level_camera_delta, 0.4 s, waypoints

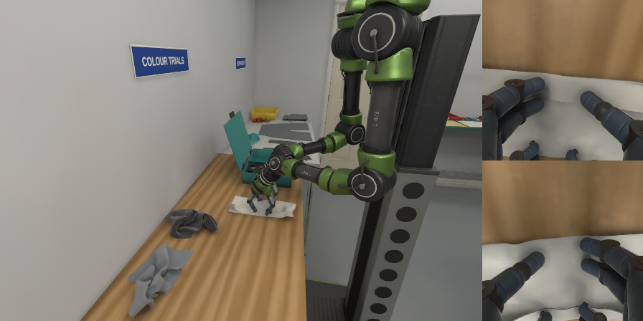R 109 617 1011, -1 100 -5, 98 0 -21, 36, tips 0 -27 146, 12 25 146, -12 26 146. L 84 616 919, 1 100 5, -98 0 21, 36, tips 0 27 145, 12 -26 146, -12 -26 147. Base. Camera 1494, 0 38 92, 100 0 0

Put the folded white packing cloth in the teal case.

R500502500501499500491t500505500i500496501m500496500 L500504500501499500492t500496500i500503501m500505500 B500500500
